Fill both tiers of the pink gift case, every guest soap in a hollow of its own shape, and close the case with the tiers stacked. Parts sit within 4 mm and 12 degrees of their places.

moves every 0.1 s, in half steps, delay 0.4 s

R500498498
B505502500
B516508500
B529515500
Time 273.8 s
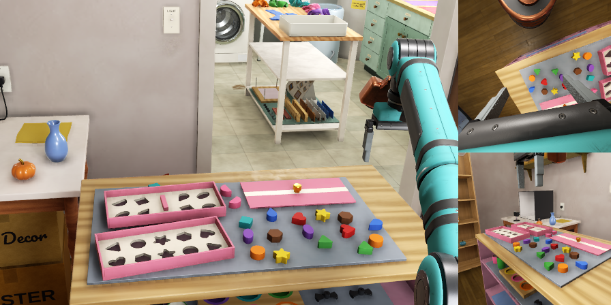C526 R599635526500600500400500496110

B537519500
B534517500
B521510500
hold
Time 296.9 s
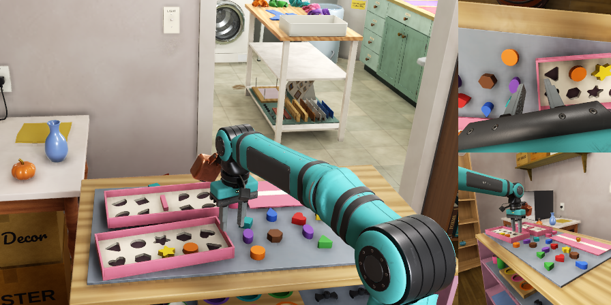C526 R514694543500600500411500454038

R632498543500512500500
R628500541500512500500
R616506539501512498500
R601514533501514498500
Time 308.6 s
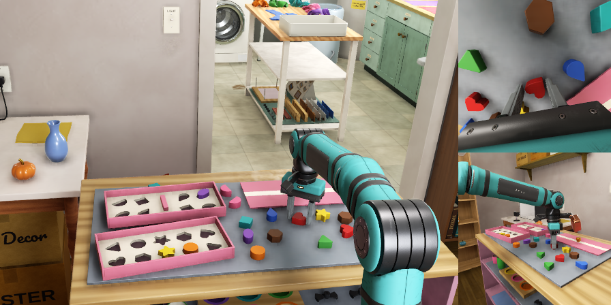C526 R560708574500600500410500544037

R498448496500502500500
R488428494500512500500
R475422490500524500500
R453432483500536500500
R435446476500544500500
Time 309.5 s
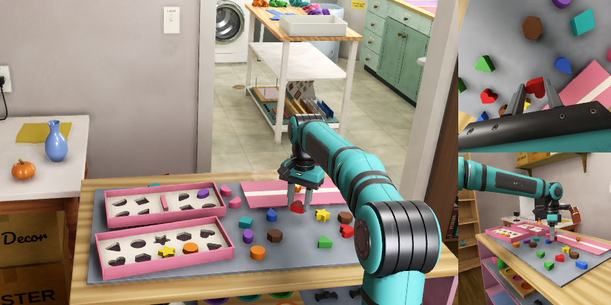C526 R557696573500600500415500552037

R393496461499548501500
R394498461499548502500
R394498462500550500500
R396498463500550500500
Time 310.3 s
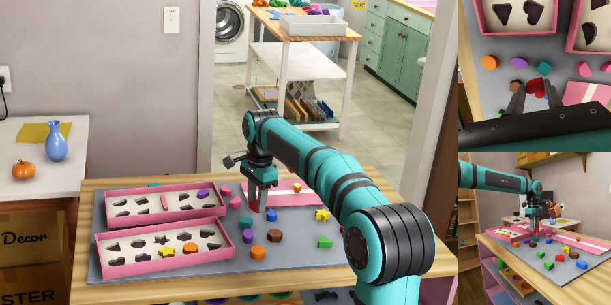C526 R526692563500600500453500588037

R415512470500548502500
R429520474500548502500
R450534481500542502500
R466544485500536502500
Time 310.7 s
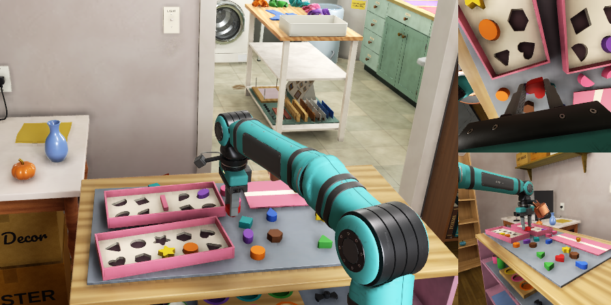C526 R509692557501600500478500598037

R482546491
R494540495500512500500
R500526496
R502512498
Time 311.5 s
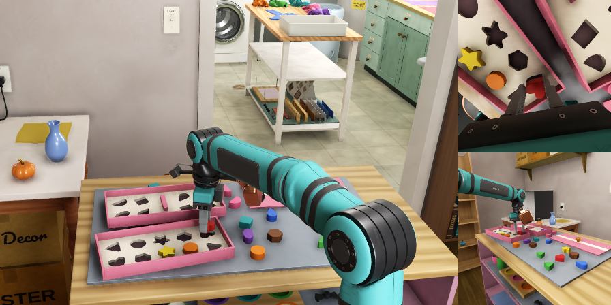C526 R494702552500600500514500599037

R500510498
R500514498
R500514498
R502512498
R502508498
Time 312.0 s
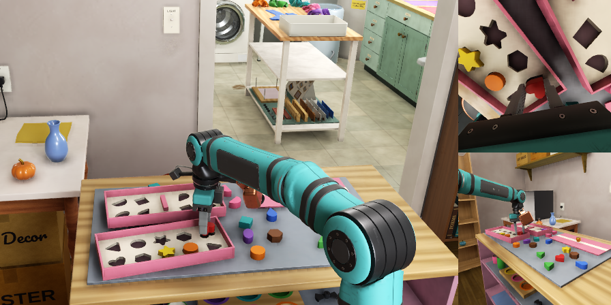C526 R494703552500600500514500599037

hold
hold
hold
R502498498500500500510
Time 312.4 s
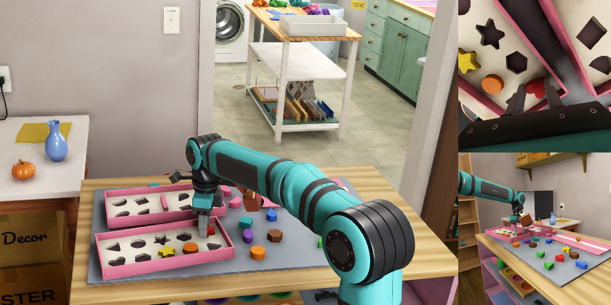C526 R494706552500600500514500599037

R502498498500500500507
hold
hold
R502492500
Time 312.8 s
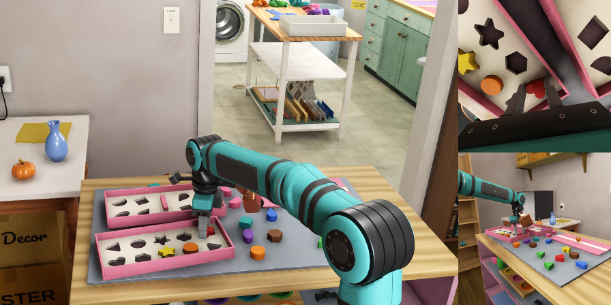C526 R494706552500600500514500599037

R502472500
R506448499
R518438498500496500500
R538440495500494500500
R566456495500492500500
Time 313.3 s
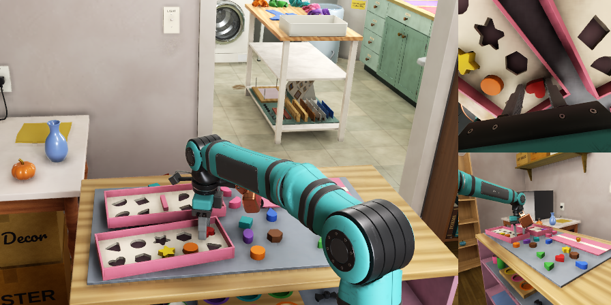C526 R494706552500600500514500599044

R594466495500492502500
R620478495500492500500
R636486492500490500500
R644492491500490500500
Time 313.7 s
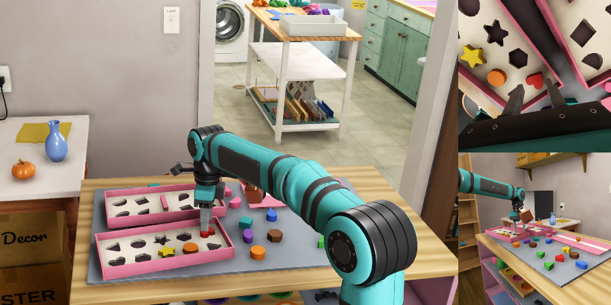C526 R496699552500600500512500599044

R648496491500490500500
R650496491500492500500
R650498492500492498500
R650498492502492498500
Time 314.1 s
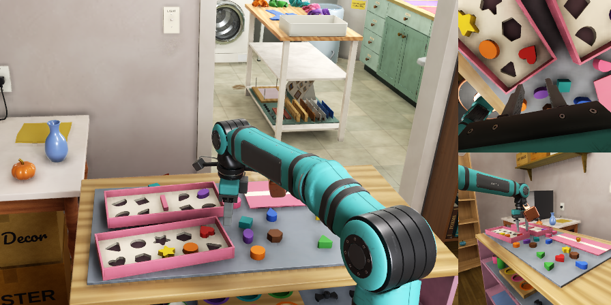C526 R512695552500600500508500600044

R648498494502490498500
R644500492502490498500
R638502493500490498500
R622510493500490498500
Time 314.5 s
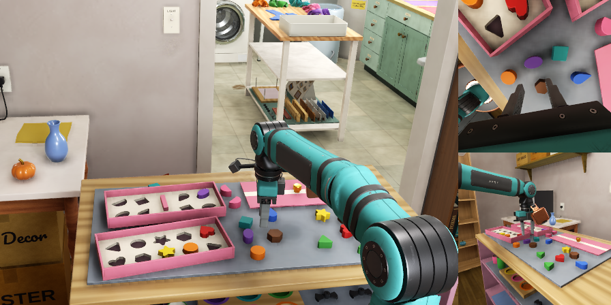C526 R535694551499600500503500600044

R602518495500492498500
R574528495500492498500
R550536497500494498500
R528528498
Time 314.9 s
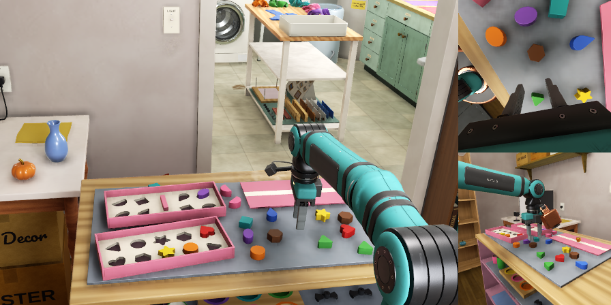C526 R555694550499600500498500600044

R514516499
hold
hold
hold
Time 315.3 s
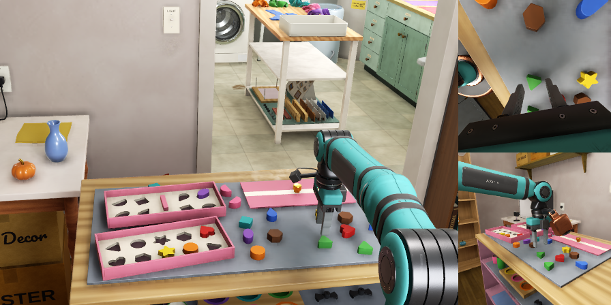C526 R571699549500600500493500600044

R498514496
R498530496
R498540496
R500536498
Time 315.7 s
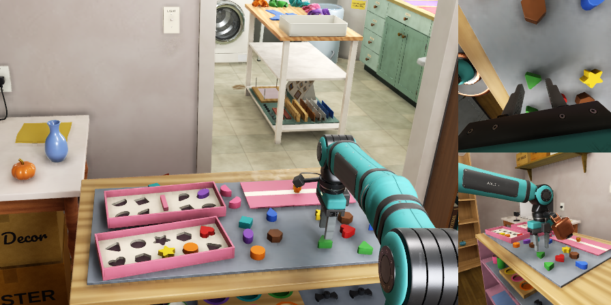C526 R573701549500600500492500600044

R500524498
hold
hold
R500498498500498500483
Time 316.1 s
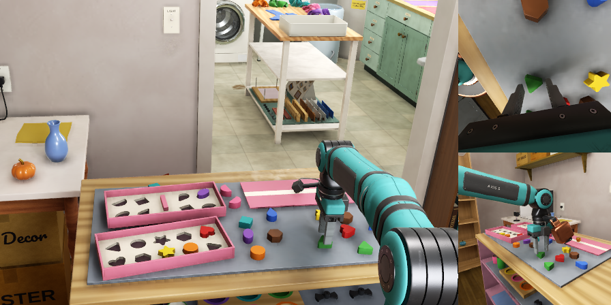C526 R573705549500600500492500600044

hold
hold
hold
R500494498
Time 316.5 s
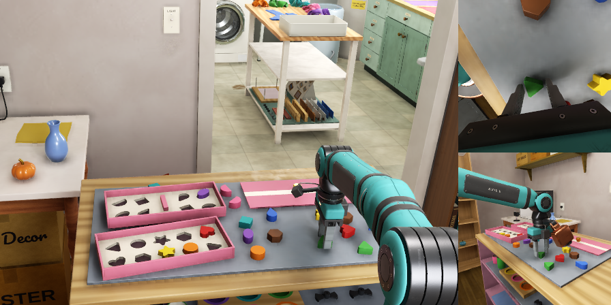C526 R573708549500600500492500600044

R500472498502500500491
R498448498
R484428497500492500500
R468424493500484500500
R441434490500476500500
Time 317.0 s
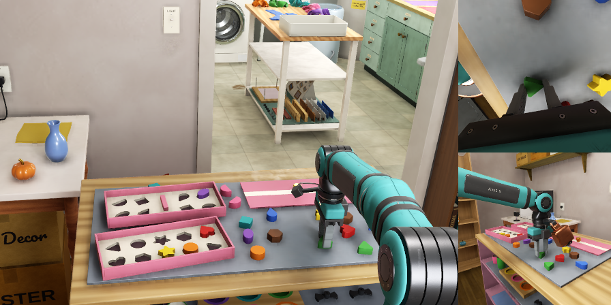C526 R573708549500600500491500600033

R415448486500470500500
R391464483500468500500
R375478481500466502500
R367488479500468502500
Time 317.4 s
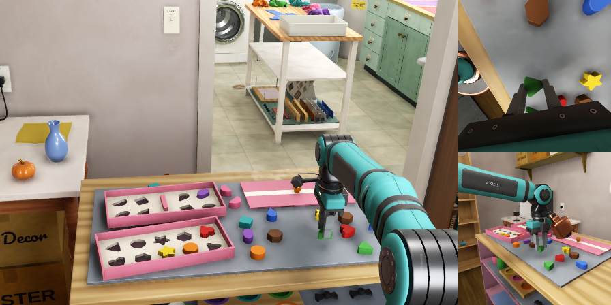C526 R571699549500600500488500599033

R363494478499466502500
R362496478499466502500
R362498480499466502500
R364498480499468502500
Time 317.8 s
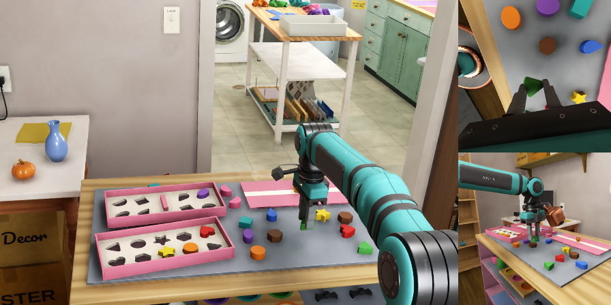C526 R557692547501600500472500596033

R364500480499468502500
R367502480501468503500
R373506480501466503500
R389514482502466501500
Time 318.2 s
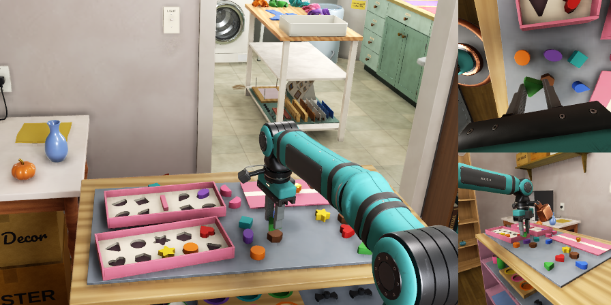C526 R535692544501600500455500589033

R408522486500466500500
R431534489500472500500
R453544492499476501500
R475546494
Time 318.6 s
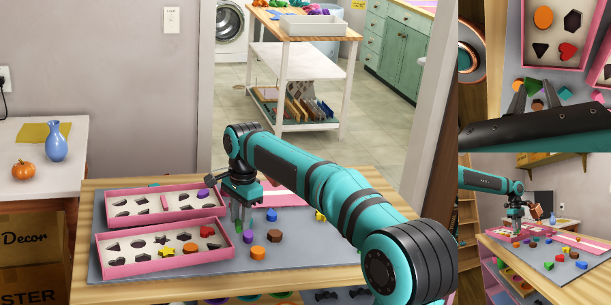C526 R514692541500600500440500580033

R490540495
R499526496
R501514499
hold
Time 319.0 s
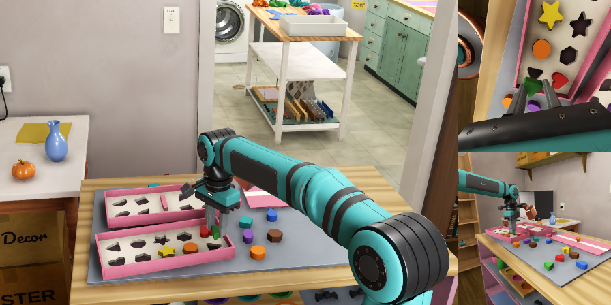C526 R501697539501600500427501569033

hold
hold
hold
hold
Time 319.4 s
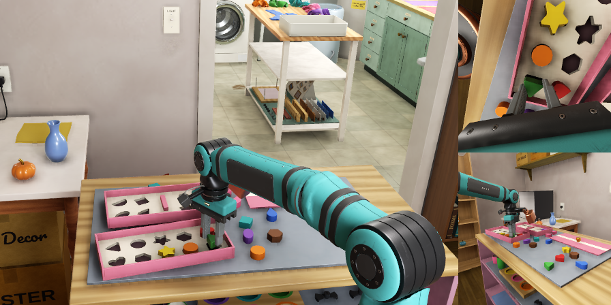C526 R500703539500600500425500566033

hold
R503496497
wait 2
R503502500
R503508500500498500500
R503514500
R502514499
R502512499
R502508499
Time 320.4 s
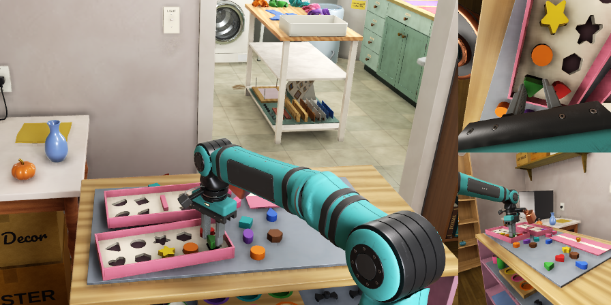C526 R500703539500600500425500566033

R502504499
hold
hold
hold
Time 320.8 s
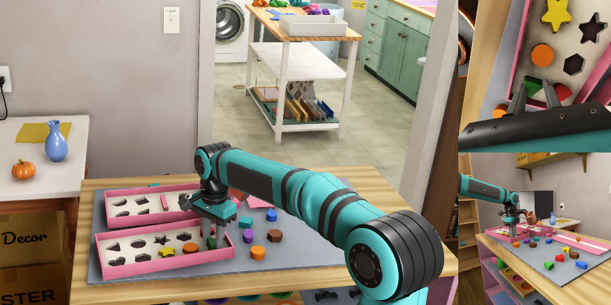C526 R500705539500600500425500566033

R502498499501500502510
R502498499501500502507
hold
hold
R503484497
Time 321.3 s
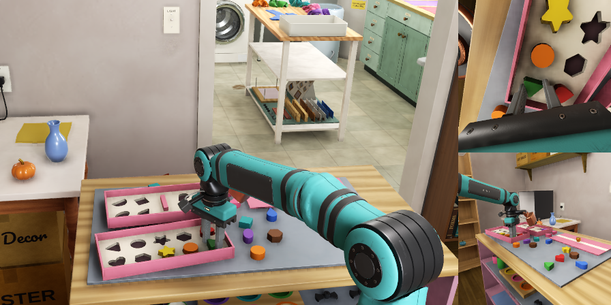C526 R500706539500600500425500566033

R503460497
R510442499
R525438505
R550448512
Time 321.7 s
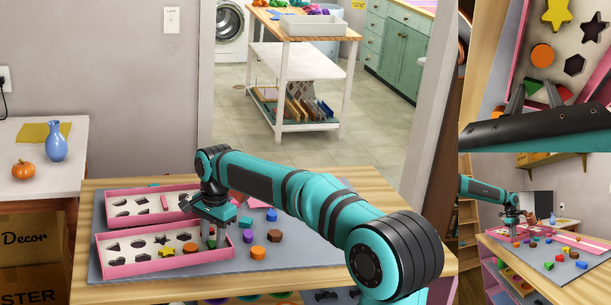C526 R500706539500600500424500566040

R579460521
R609472528
R630482533
R642490538
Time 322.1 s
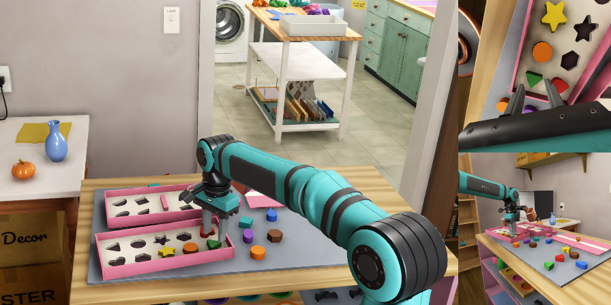C526 R502699540500600500424500566040

R647494541
R650496541
R652498540
R652498540
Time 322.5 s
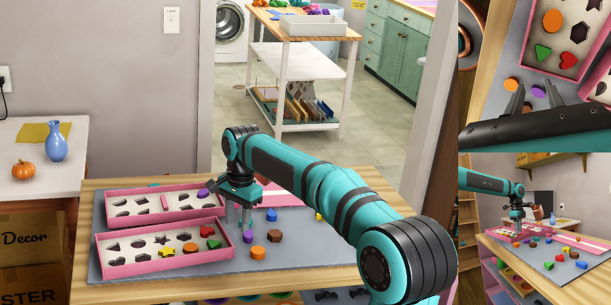C526 R515695543499600500424499566040

R652498540
R650498541500500497500
R650498541
R650498541
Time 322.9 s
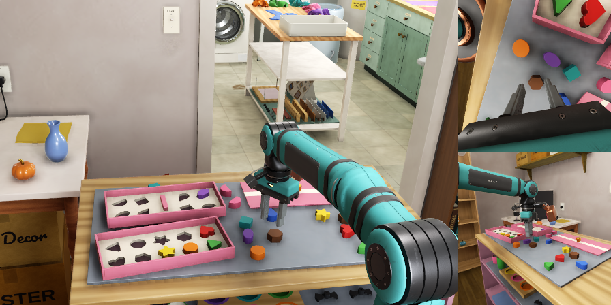C526 R541694551499600500425499566040

R650498541
R650498541
R650498541
R649500540
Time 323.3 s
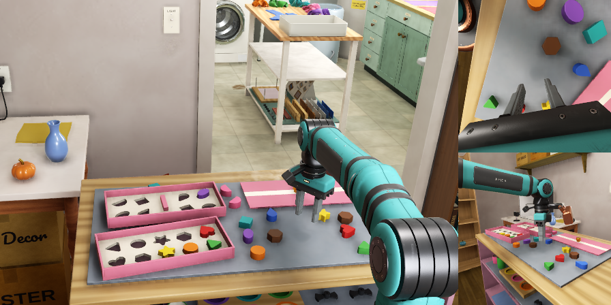C526 R564694558499600500425500566040

R643502540
R629508536
R611512530
R588524524
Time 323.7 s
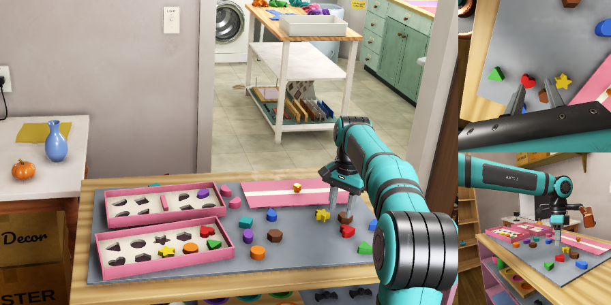C526 R587694564499600500425500566040

R563532517
R539532511
R520522504
hold
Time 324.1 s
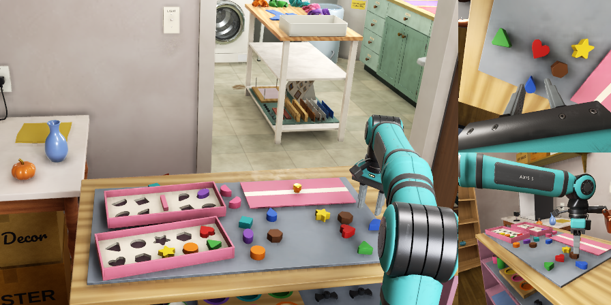C526 R607696570499600500425500566040

hold
hold
hold
hold
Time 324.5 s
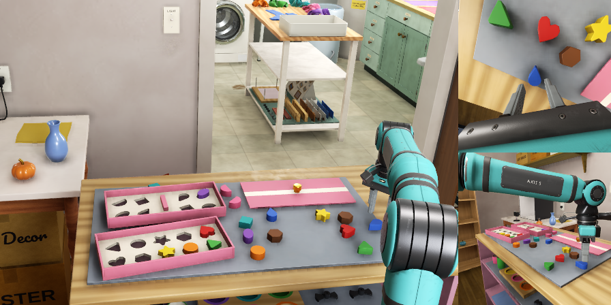C526 R614700572500600500425500566040

R496498498
hold
R496498498
R496498498
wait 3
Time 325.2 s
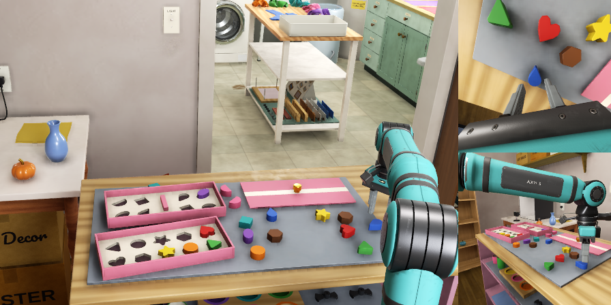C526 R614701572500600500425500566040

R500512497
R500528497
R500538497
R499536498
R499524498
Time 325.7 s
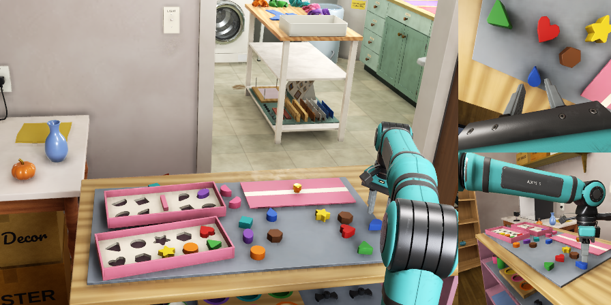C526 R614701572500600500425500566040

hold
hold
R499498498500500500483
R499498498
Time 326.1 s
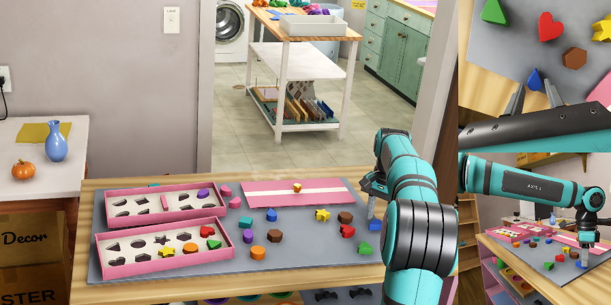C526 R614706572500600500425500566040

hold
hold
R499494498
R499472498500500500492
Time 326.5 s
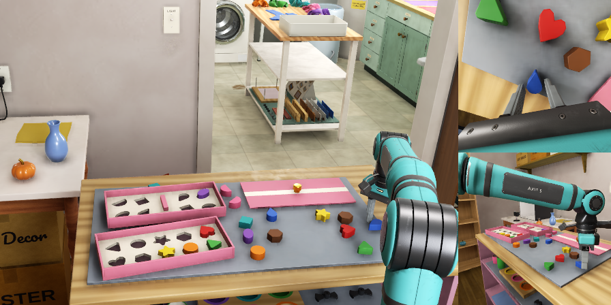C526 R614708572500600500425500566034

R496448498
R484428500500496500500
R464422505502490499500
R435434511500486500500
R406448516500484500500
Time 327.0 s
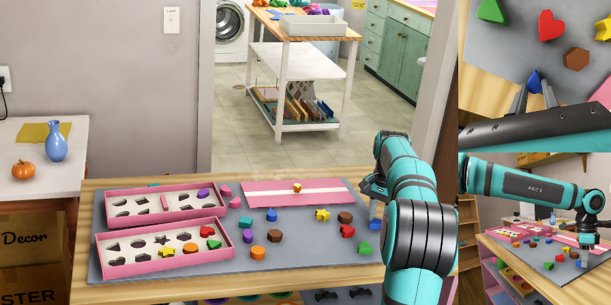C526 R614707572500600500425500566029

R383466520500482500500
R366478522501482502500
R357486525501482502500
R353492526501482502500
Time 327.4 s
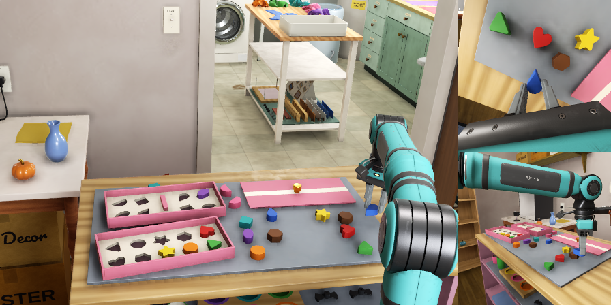C526 R608695573500600500421500562029

R351496528500482500500
R351498526500482500500
R351498527500482500500
R352498527501482502500
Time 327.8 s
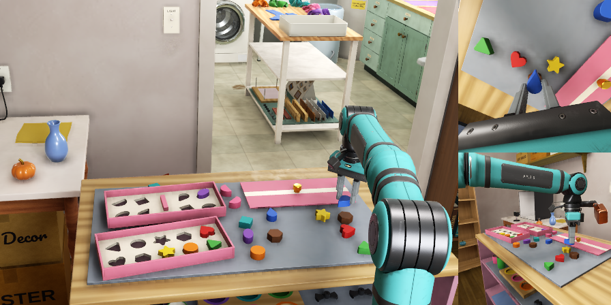C526 R588692577500600500416500554029

R352498527501482502500
R353500527499482503500
R353498525501482502500
R352498526501482502500
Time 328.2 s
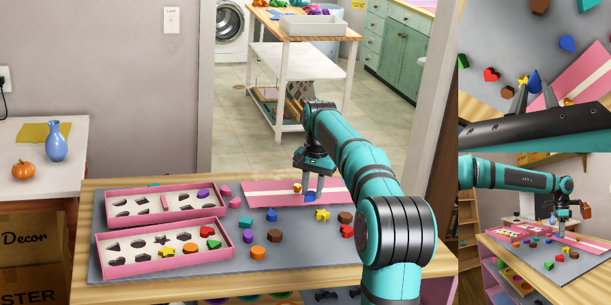C526 R567692581501600500411501546029

R353496526501482502500
R354496526501482502500
R355498526501482502500
R353498525501482502500
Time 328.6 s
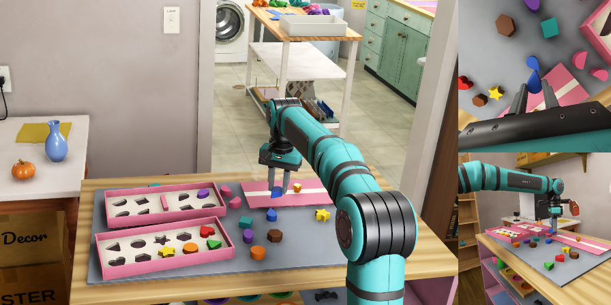C526 R541692586501600500407501536029

R353498525500482500500
R356498527500482500500
R360500526500482500500
R366502524500482502500
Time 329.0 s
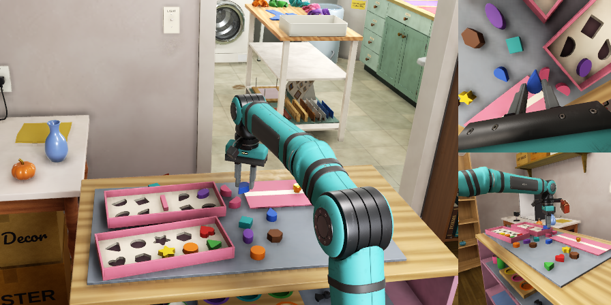C526 R518692591500600501404500527029

R384510519498482502500
R403518517500484502500
R429528513500486502500
R452538507500488502500
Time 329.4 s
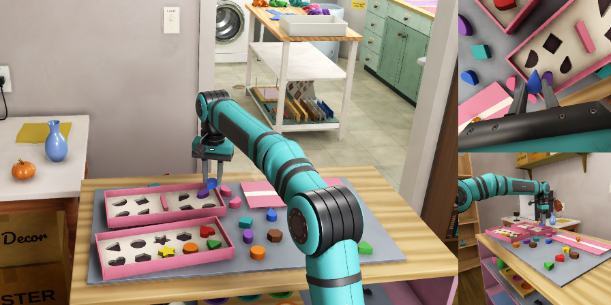C526 R498692595501600501402501518029

R472540502
R488538501
R498524498500498500500
R502512498
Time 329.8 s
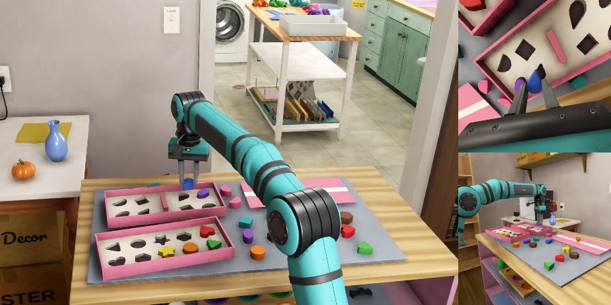C526 R480695598500600500400500508029

hold
hold
hold
hold
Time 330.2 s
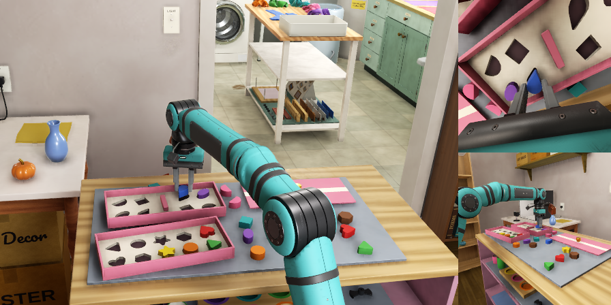C526 R477701599500600500400500505029

hold
R506496500
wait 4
R504502498
R504508500
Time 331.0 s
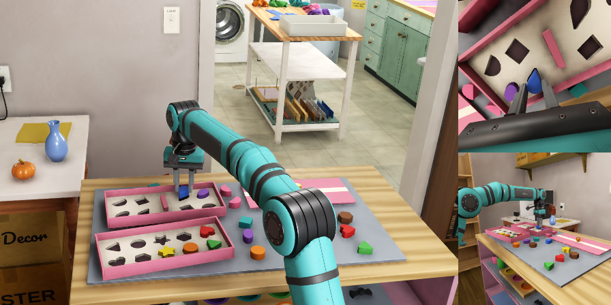C526 R478702599500600500400500505029

R504512500
R504514500
R502512498
R502508498
hold
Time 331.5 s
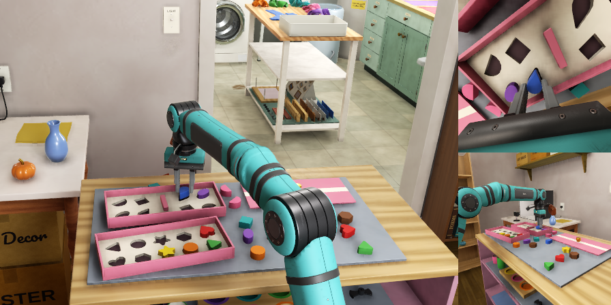C526 R478702599500600500400500505029

hold
R502498498
hold
hold
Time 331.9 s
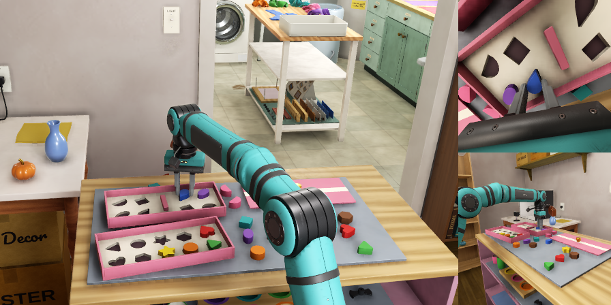C526 R478705599500600500400500505029

R502496498500500500510
R502496498500500500507
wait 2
R502484498
R502458498
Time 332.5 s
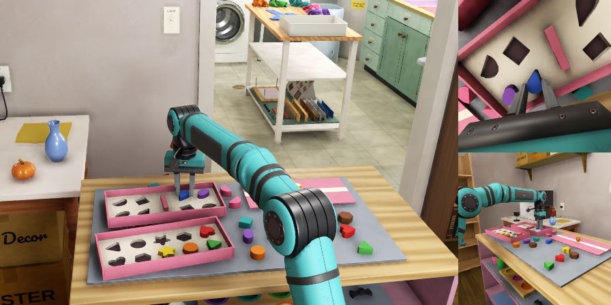C526 R478705599500600500400500505029

R512442497500498500500
R526440495500496500500
R552452489500492500500
R581466485500490500500
